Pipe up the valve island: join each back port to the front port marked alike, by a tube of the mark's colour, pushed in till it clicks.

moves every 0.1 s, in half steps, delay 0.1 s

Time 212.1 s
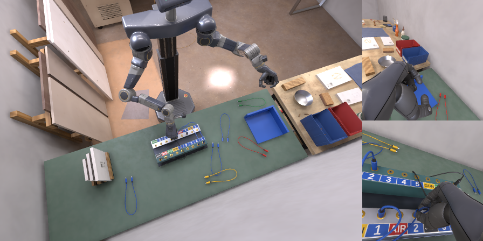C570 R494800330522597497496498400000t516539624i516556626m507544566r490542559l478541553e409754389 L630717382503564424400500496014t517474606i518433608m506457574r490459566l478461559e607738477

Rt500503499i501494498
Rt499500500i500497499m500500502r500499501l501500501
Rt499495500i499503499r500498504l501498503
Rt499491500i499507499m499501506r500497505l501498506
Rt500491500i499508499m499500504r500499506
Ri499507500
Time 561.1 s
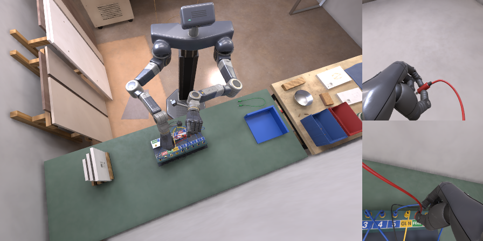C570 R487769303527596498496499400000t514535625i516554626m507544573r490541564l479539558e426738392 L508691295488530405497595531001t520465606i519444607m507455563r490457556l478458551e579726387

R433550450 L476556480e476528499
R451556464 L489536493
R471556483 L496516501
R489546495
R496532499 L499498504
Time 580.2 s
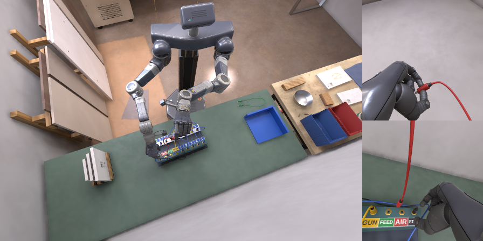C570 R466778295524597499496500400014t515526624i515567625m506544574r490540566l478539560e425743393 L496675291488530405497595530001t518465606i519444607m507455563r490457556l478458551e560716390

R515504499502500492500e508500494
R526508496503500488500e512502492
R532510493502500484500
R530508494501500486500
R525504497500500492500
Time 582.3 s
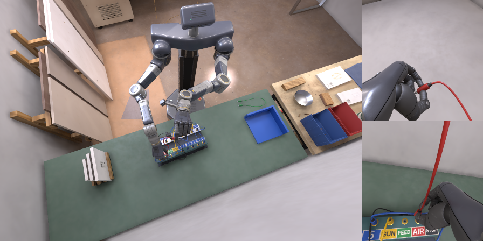C570 R478780293535594501496502400001t515536624i516560625m506544574r490540566l478539560e430746390 L496675291488530405497595530001t518465606i519444607m507455563r490457556l478458551e560716390

Rt500501500i500499500
Rt500506498i501494498m500500499r500500499l501500499
Rt501511496i501490496m500500497r500500497l501500497
Rt501513496i502488496
Rt501512496m500500497r500500497
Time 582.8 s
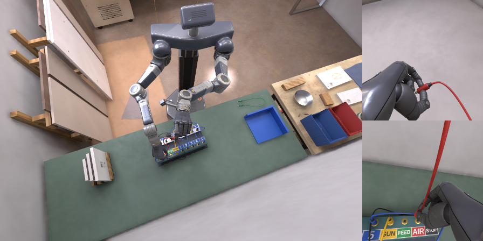C570 R478780293535594501496502400000t515539624i516557625m506544573r490540564l479539558e430746390 L496675291488530405497595530001t518465606i519444607m507455563r490457556l478458551e560716390

Rm500500497r500500497l501500497
Rm500500497 L497500503
R493502503500500502500t501512496i502488496m500500497r500500497 L493506503
R489508502499500504500m500500497r500500497l500500498 L489516502
R484516500499500506500 L482532500
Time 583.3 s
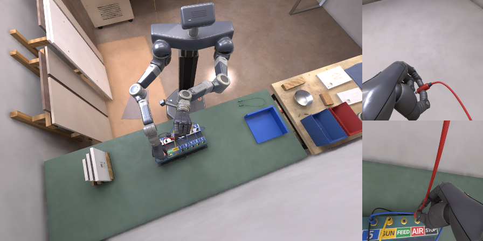C570 R477780293534594500496502400000t515539624i517556625m506544568r490540560l479539555e430746390 L495676291488530405497595530001t518465606i519444607m507455563r490457556l478458551e560717390

R480524498496500507500m500500497r500501497l500501498 L476544499
R476526497496500509500 L474548498
R478524499496498509500t501513496m500500497l500501499 L474548498
R482518500496500507500 L482536500e490510500
R487510501m500501498r499501499l500501499 L487522501
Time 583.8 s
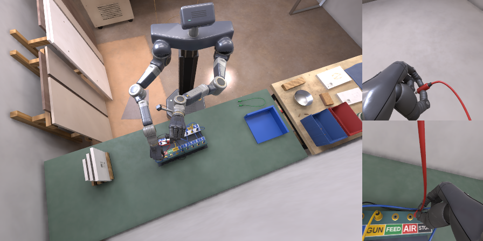C570 R472787291527596498497499400000t515539624i517556625m506544564r491541557l479540552e429748391 L490688289488530405497595531001t518465606i519444607m507455563r490457556l478458551e557722389

R495504503500500502500 L493508503
Rt501511496i501489496l500501499
Rt501510497i501490497r500501499
Rt501509497i501491497
R498498502r500501499
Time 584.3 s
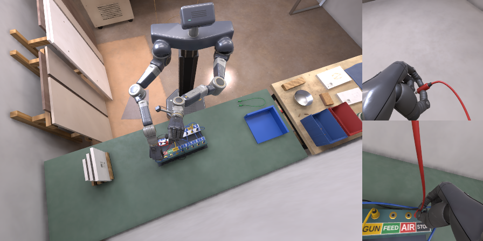C570 R471788291526597497496498400000t515539624i516557626m506545563r490542556l478542551e428748392 L489690289488530405497595530001t518465606i519444607m507455563r490457556l478458551e556723389

Rt501508498i501492498r500501500
R500500502t500505498i500495498m500499502r500500501l500500501
R504500501t500504499i500496499m500499503r500499503l501499502
R510502502m500499504r500499504l501499503
R516506504m500499504r500499504l501499503e505496495
R520508504m500500504l500499503
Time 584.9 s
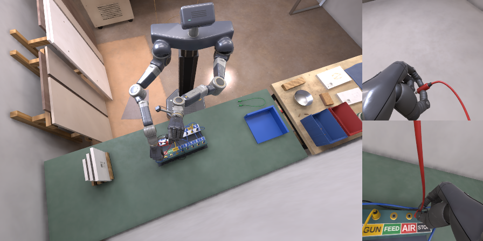C570 R473789291526597497496498400000t515538625i516557626m506544566r490542559l479541553e429748391 L489690289488530405497595530001t518465606i519444607m507455563r490457556l478458551e556723389

R514504503t501504499i501496499m500500503r500499502
R506504501m500500502l500499502
R502502500t501503499m500500502r500500502
Rt500503499i500497499
Rl501500501
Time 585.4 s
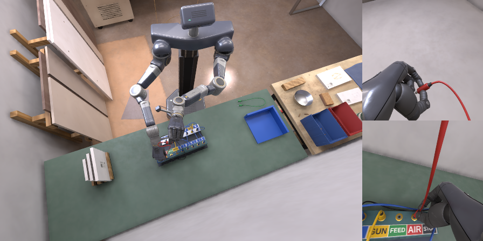C570 R475790291526597497496498400000t515538625i516557626m506544570r490541562l478539557e430748391 L489690289488530405497595530001t518465606i519444607m507455563r490457556l478458551e556723389

R497500503m500500501r500500501
hold
R498502502
R498504502l500500501
R499508504m500500501
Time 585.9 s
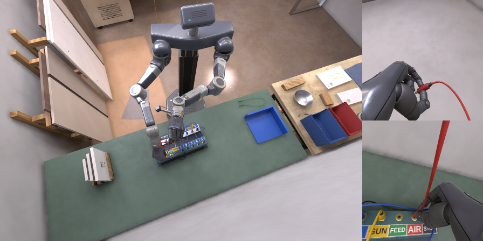C570 R475790291526597497496498400000t515538625i516557626m506544572r490541564l479539557e430749391 L489690289488530405497595530001t518465606i519444607m507455563r490457556l478458551e556723389

R499510504498500502500
R499514504497500503500
R499518506497500505500
R497522503497500505500
R497526503t500503499
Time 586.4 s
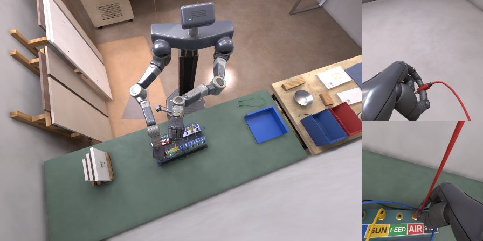C570 R475792292524597495497495400000t515539624i516558626m506544572r490541564l479539558e429750391 L489690290488530405496595530001t518465606i519444607m507455563r490457556l478458551e556723389

R495526503t500505499i501495499m500500499l500500499
Rt500506499i501493498m500500497r500500498l500501498
Rt500508498i501490497r500500497
Rt500506498i501491497m500500497l501501498
Rt500505498i501493498m500500497r500501497l500500498
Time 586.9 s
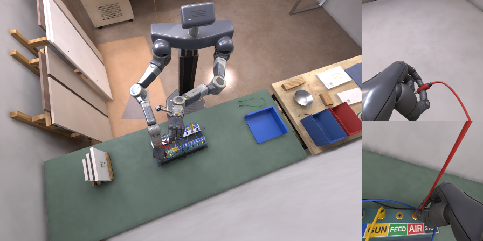C570 R475793292523597493497494400000t516540624i516558626m506544570r490541562l478540556e429751392 L489690290488530405496595530001t518465606i519444607m507455563r490457556l478458551e556723389

Rt500504499i501494499m500500498r500500499
Rt500503499i501495499m500499500
R495526503t500504499i501494498m500500501r500500501l501500501
R495530503i500495498
R495536505t499503499m500500501r500500502 Lt502485492i503515491
